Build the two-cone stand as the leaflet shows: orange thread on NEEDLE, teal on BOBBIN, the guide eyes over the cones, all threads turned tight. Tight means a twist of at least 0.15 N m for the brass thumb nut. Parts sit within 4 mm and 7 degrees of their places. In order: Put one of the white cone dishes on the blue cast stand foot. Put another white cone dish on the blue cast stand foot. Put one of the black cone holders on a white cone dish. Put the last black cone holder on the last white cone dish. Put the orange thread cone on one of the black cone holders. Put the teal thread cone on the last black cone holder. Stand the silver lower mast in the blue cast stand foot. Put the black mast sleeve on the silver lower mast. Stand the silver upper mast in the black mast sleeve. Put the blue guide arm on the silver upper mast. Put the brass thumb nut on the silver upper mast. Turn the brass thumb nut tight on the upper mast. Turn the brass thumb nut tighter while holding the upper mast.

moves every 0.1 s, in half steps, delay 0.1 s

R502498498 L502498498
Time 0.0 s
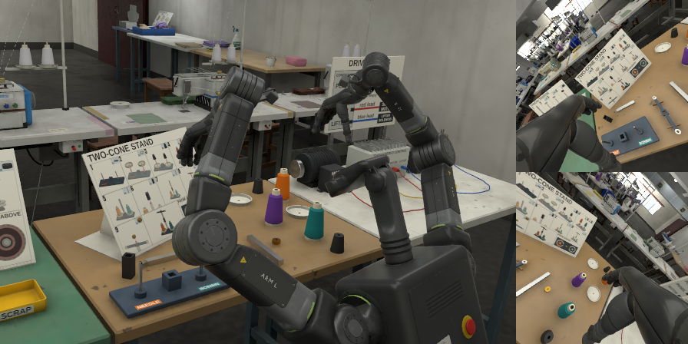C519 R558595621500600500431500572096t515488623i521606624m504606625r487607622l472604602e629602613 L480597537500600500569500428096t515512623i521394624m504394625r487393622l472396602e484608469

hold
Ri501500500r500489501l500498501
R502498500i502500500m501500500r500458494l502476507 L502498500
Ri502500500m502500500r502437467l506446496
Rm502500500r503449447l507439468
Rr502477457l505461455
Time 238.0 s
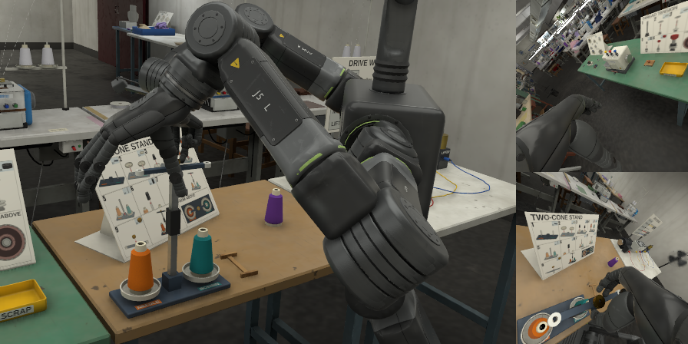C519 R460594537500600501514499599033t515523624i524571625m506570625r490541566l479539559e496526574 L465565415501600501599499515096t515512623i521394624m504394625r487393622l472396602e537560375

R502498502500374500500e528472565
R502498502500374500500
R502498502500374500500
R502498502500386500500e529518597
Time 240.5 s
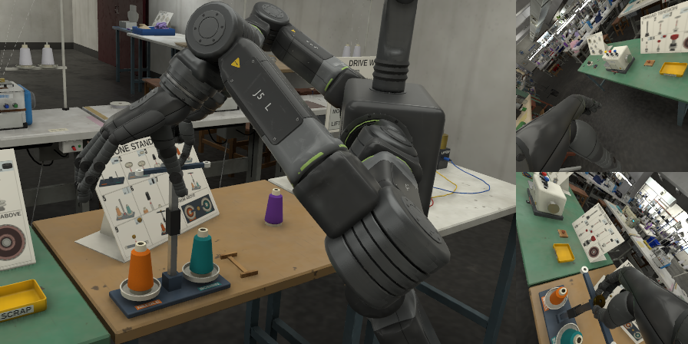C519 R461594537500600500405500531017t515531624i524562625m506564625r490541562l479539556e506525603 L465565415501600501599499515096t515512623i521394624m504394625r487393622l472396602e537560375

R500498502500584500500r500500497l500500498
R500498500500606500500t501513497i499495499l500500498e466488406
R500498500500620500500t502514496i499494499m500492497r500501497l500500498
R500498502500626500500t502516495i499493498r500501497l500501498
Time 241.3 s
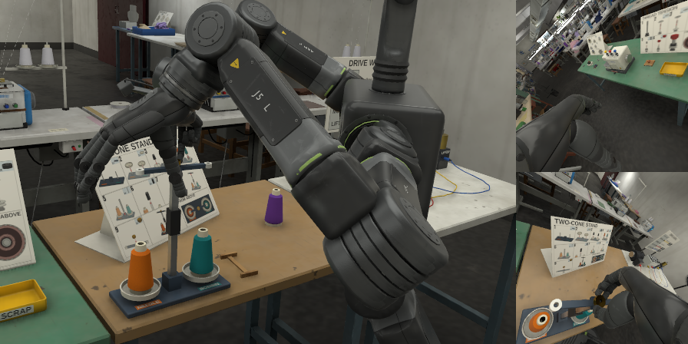C519 R461594537500600500512500599016t515532624i524562625m505563625r490542557l478541551e497524576 L465565415501600501599499515096t515512623i521394624m504394625r487393622l472396602e537560375

R500500502500624500500
R501498504500624500500e485530494
R503498504500622500500
R503498504498624500500
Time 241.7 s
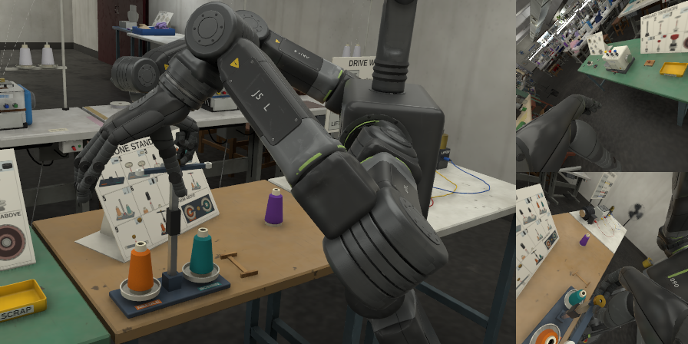C519 R460594537500600501580499560016t515532624i524562625m505563625r490542556l478541551e494529571 L465565415501600501599499515096t515512623i521394624m504394625r487393622l472396602e537560375

R502498502498624500500
R503498504498624500500
R503498504500624500500
R503498504500626500500e530492597
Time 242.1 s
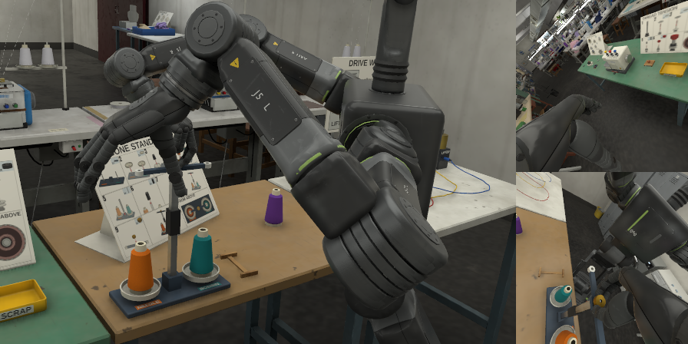C519 R460594537500600500599500484016t515532624i524562625m505563625r490542556l478541551e494532580 L465565415501600501599499515096t515512623i521394624m504394625r487393622l472396602e537560375

R504498501498626500500
R504498501498626502500
R505498503498624502500
R504498501500626502500
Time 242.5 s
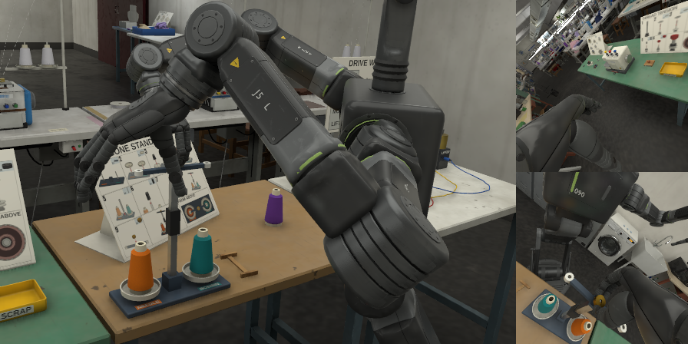C519 R460594537501600500556500417016t515532624i524562625m505563625r490542556l478541551e501529598 L465565415501600501599499515096t515512623i521394624m504394625r487393622l472396602e537560375

R504498501498622502500e575446558
R504498501498618502500e572442536
R504498501498604502500
R504498499498586502500
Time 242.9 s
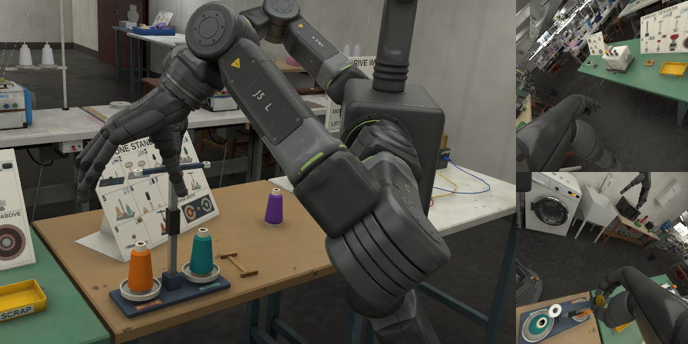C519 R460594537501600500480500402016t515532624i524562625m505563625r490542556l478541551e514520609 L465565415501600501599499515096t515512623i521394624m504394625r487393622l472396602e537560375

R502498502500554502500
hold
hold
hold
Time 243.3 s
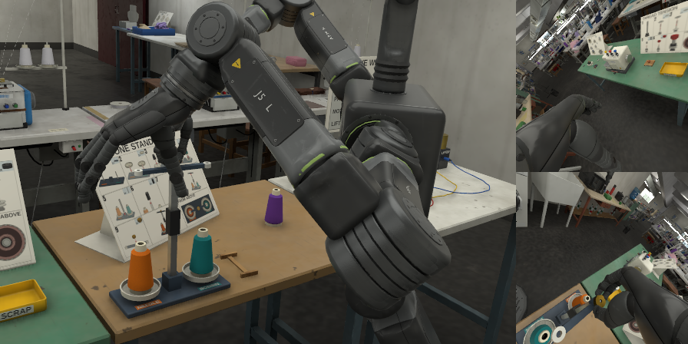C519 R461594536500600500450500413015t514532624i524562625m505563625r490542556l478541551e521508604 L465565415501600501599499515096t515512623i521394624m504394625r487393622l472396602e537560375

hold
hold
Rt504516495i498492497r499501499
hold
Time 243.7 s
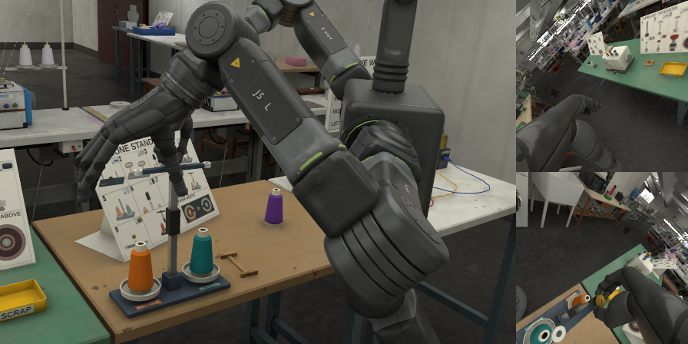C519 R461594537500600500451500413015t514532624i524562625m505563625r490542556l478541551e521508604 L465565415501600500599499515096t515512623i521394624m504394625r487393622l472396602e537560375

Li501500500r500507501l500501500
Li502500500m501500500r500533498l502518507
R500498502 Lm502500500r502561474l505549500
Li502500500r502554453l507562474
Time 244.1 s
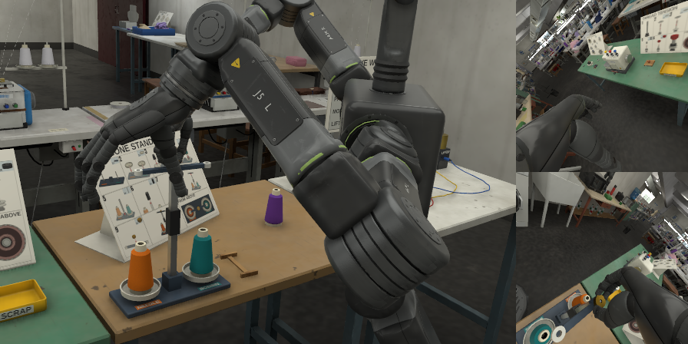C519 R461594537500600500451500413016t514532624i523562625m505563625r490543556l478541551e521508604 L465565415501600501599499515096t515512623i522395624m505394625r487416622l473407607e537560375

Lr504530452l505543455
Lr502507473l503515462
Lr500501492l501500480
Lr500500495
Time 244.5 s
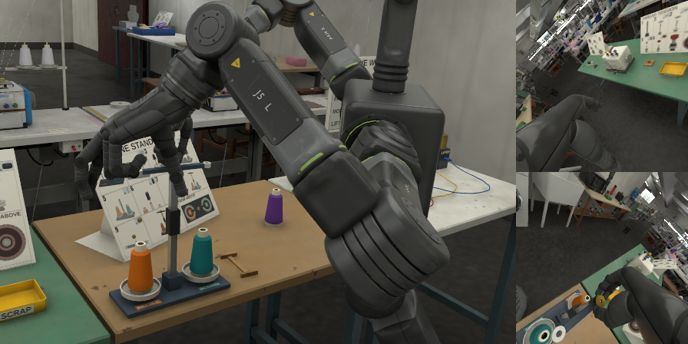C519 R460594537500600500451500413016t514532624i523562625m505563625r490543556l478541551e521508604 L465565415501600501599499515096t515512623i524395624m506394625r490460571l478461565e537560375

Rt503509498i499496499m500495499 L499490506t500495501i500508501m500505500l501500496
Rt500501500i500499500m500499500 L494472513t500490501i500514501m500511500
Rt500499500i500501500m500501500 L486454528t500488501i500514500m500512500l500500499
R500502502t500499500i500502500m500502500 L475442546504504501500t500487500i500511500m500512500r500500499
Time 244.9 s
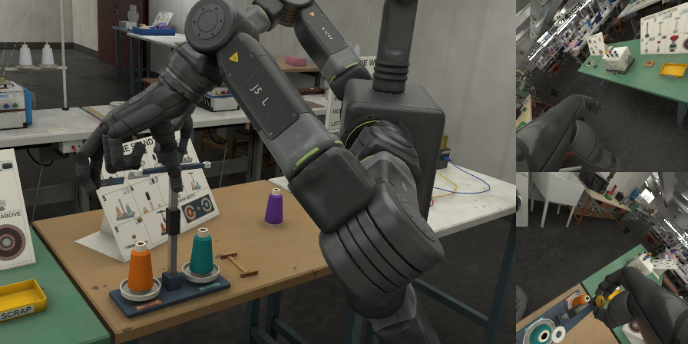C519 R461594537500600500451500413018t514530624i523563625m505564625r490543556l478541551e521508604 L464562416501600501599499515086t515505624i524406626m506402625r490460567l479461560e536560375

R500502502500492500500t501499500i500502500m500502500 L463442564510508501500t500488500i500512500m500512500
R500502502500472500500t501498500i500503500m500503500 L453440580522514501500t500487500i500513500m500512500
R501500504500446500500t501493500i500506500m500505500r500499502l500499501 L448444587529520502500t500488500i500505500m500512500
R501500504500420500500t500494500r500498506l501498505 L447450591535524503500t500495500i500504500m500505500
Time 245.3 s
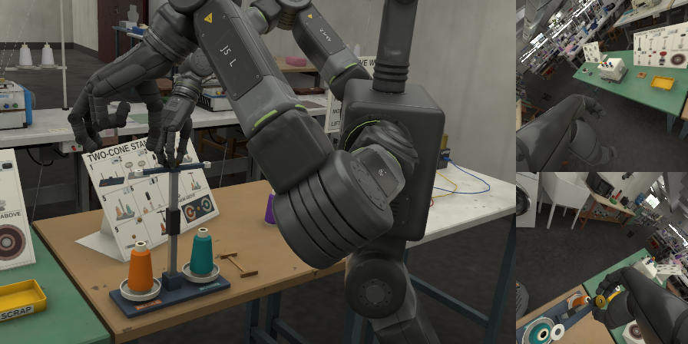C519 R461595536500600500460500408023t515528625i523566625m505567625r490543556l478541551e520511606 L457552428500600510600499509055t515489624i524421625m506417625r490460566l479461559e523553379

R501500504500404500500t500496500m501503500r500499504l500499504 L447460591535524501500t500497500i500502500m500505500e455480525
R500500502498398498500r500498504l500499503 L451468590536524499500t500501500i500501500m500501500
R502500500500398498500r500499505l500500502 L452478588536524499500t500493499i500503499m500504499r500499499l500500499
R502498500500398498500 L456486587536524499500t500499500i500501500m500501500r500499500l500500501
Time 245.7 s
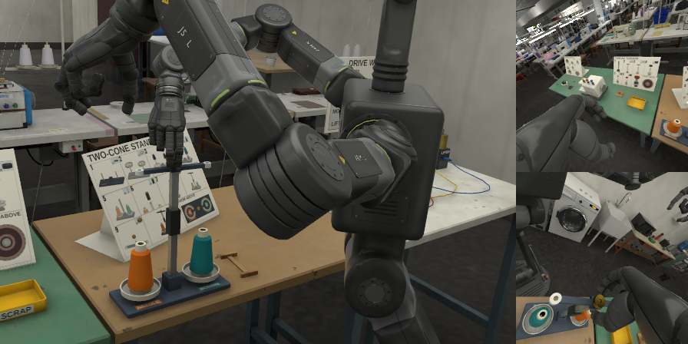C519 R460595537500600500520500402032t515523624i523570625m506570625r490540561l478540555e510526609 L447544446504595531600498493048t515485624i524423625m506422625r490460566l479461559e513548385

R504498499500394500500r500501503l501500502 L458498587536524497500t500496500i500503500m500503500l501500500
R504498501500394500500r500500502 L464510586536524495500t500501500i500499500m501500500l500500501
R504500501500402500500r500500501l500500502 L468524586535522493500i500499500
R502498502502418500500l500500502 L474536583535522491500t500501500m500499500
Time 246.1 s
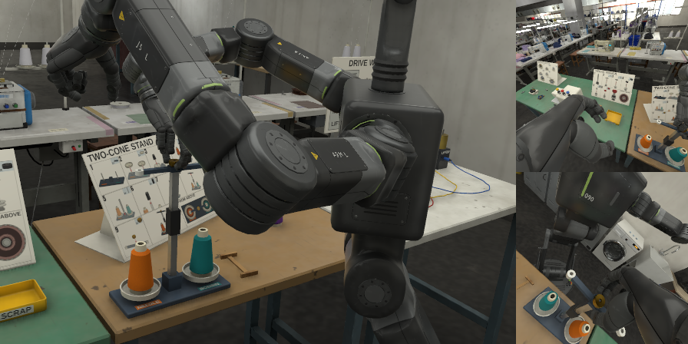C519 R460595537500600499577499436032t515523624i523570625m506570625r490540566l479539557e499535599 L439545463513585551597499476043t515482624i524425625m506424625r490459566l479461560e505549390

R504498501502440500500 L477546578535524489500e470534519
R504498501502468500500 L483556575533524489500e472536518
L486564571532524487500
L492570570532522487500
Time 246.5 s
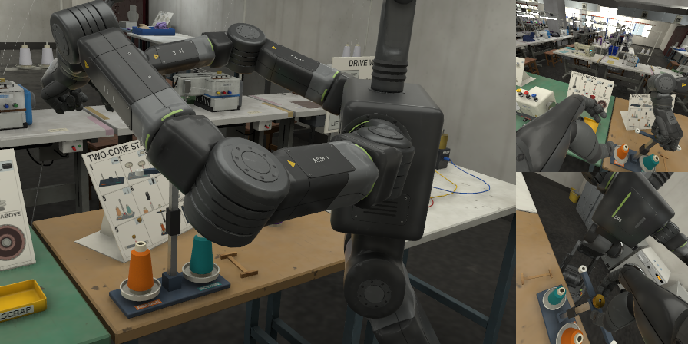C519 R460595536501600500594499466032t515523624i523570625m506570625r490540566l478539559e494537589 L434553478528571565592499462044t515483624i524424625m506424625r490459566l478461560e499555394

R503498504 L494572566532524485500
L496574565532524483500
L497578563530524481500
L499580563529524479500
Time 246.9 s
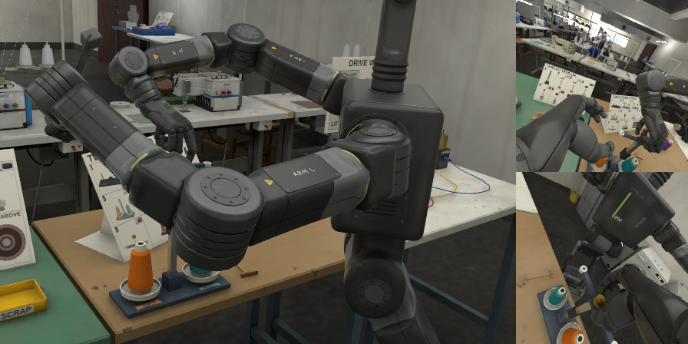C519 R460595537501600500594499466032t515523624i523570625m506570625r490540566l478539559e494537589 L433567490545553572585499447044t515483624i524424625m506424625r490459566l478461560e493566398

L501582563529524479500
L501584564527524478500e469570563
L504588566525522478500
L504592568525522476500e472582587
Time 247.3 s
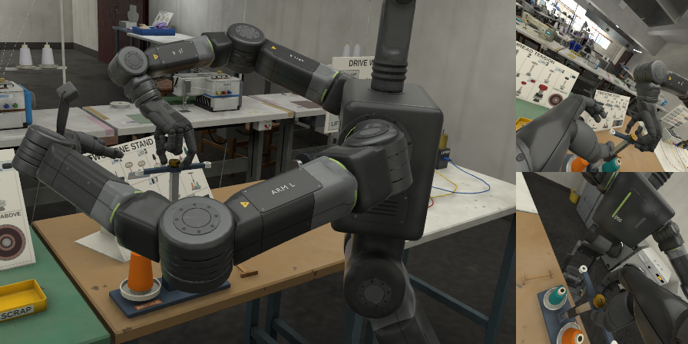C519 R460595537501600500594499466032t515523624i523570625m506570625r490540566l478539559e494537589 L433582502562532571575499434044t515483624i524424625m506424625r490459566l478461560e487580408

L506596566525524476500e479592602
L506602566524524474500e484594622
L509602563521522477500e492582626
L519600558515516482500
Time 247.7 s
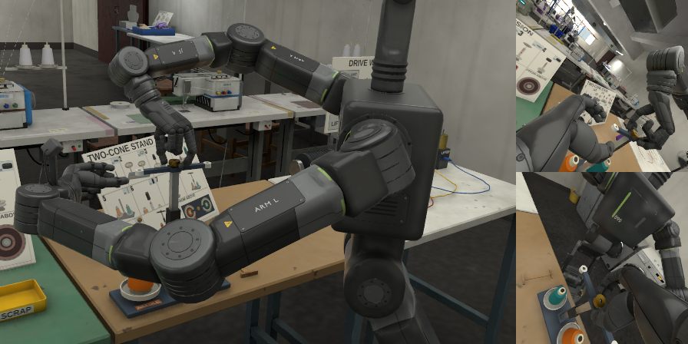C519 R460595537501600500594499466032t515523624i523570625m506570625r490540566l478539559e494537589 L434600514576509564564500424044t515483624i524424625m506424625r490459566l478461560e483596426

L539580557508512487500
L568544563503506493500
L587512566
L587498558
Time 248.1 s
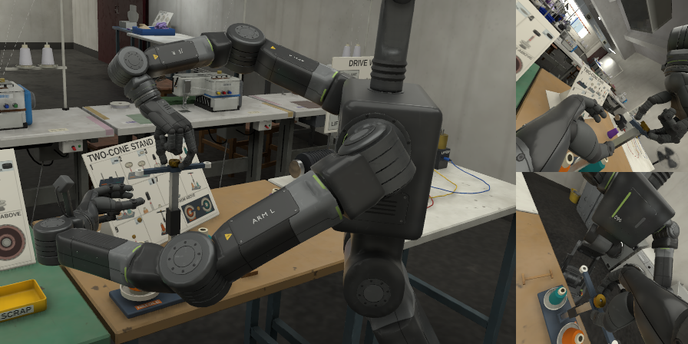C519 R460595537501600500594499466032t515523624i523570625m506570625r490540566l478539559e494537589 L442613525581500559559500419044t515483624i524424625m506424625r490459566l478461560e485607440

L574496548
L558498540
L541498530
L529498520
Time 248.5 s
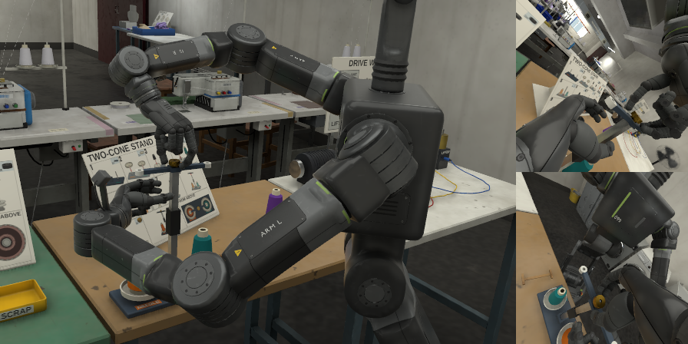C519 R460595537501600500594499466032t515523624i523570625m506570625r490540566l478539559e494537589 L455613534581500559559500419044t515483624i524424625m506424625r490459566l478461560e490613437

L518498512e501500496
hold
L504498501
hold
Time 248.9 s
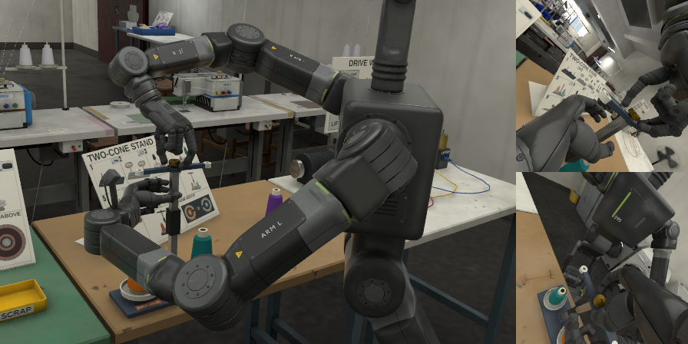C519 R460595537501600500594499466032t515523624i523570625m506570625r490540566l478539559e494537589 L458613536581500559559499419044t515483624i524424625m506424625r490459566l478461560e491614436

hold
hold
hold
L506496501
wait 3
L508498499
L512498498
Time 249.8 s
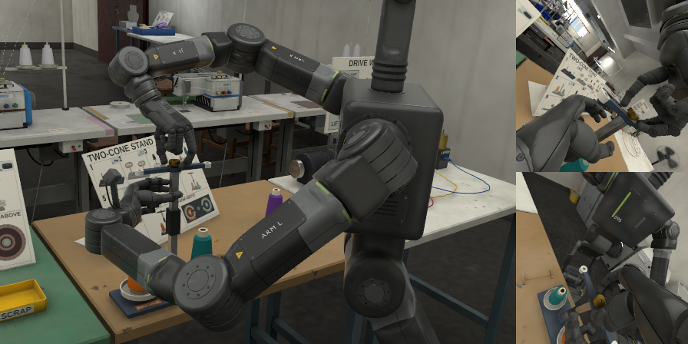C519 R460595537501600500594499466032t515523624i523570625m506570625r490540566l478539559e494537589 L459612536581500559559499419044t515483624i524424625m506424625r490459566l478461560e491614435

L512498498
hold
hold
hold
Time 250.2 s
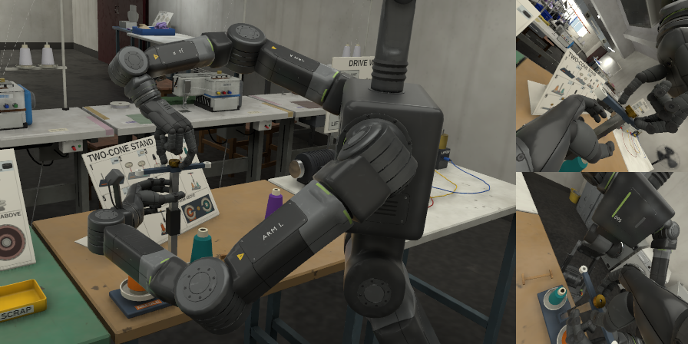C519 R460595537501600500594499466032t515523624i523570625m506570625r490540566l478539559e494537589 L460612536581500559559499419044t515483624i524424625m506424625r490459566l478461560e492615434

Lt500495500i500505500m500505500
hold
Lm500505500
Lt500496500i500504500m500505500
Li500504500m500505500
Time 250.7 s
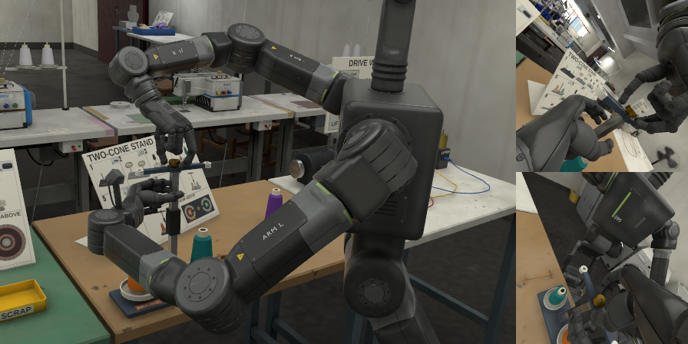C519 R460595537501600500594499466032t515523624i523570625m506570625r490540566l478539559e494537589 L460612536581500559559499419034t515478624i524428625m506429625r490459566l478461560e492615434

Lt500497500i500504500m500505500
Lt500496500i500504500m500505500
Li500504500m500505500
Lt500496500i500504500m500505500
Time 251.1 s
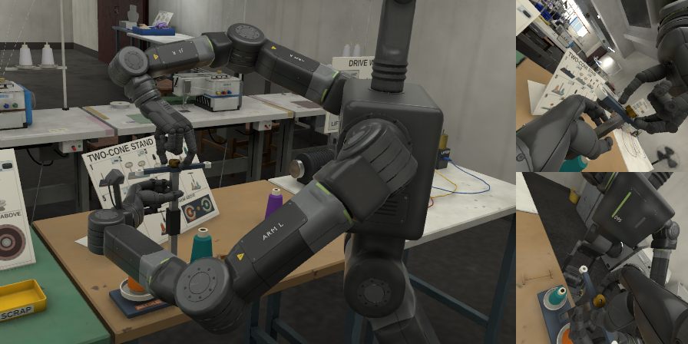C519 R460595537501600500594499466032t515523624i523570625m506570625r490540566l478539559e494537589 L460612536581500559559499419025t515474624i524434625m506436625r490459566l478461560e492615434

Lt500496500i500505500m500505500
Lt500496500i500505500m500505500
Lt499496500i500505500m500505500
Lt499498500i500505500m501500500
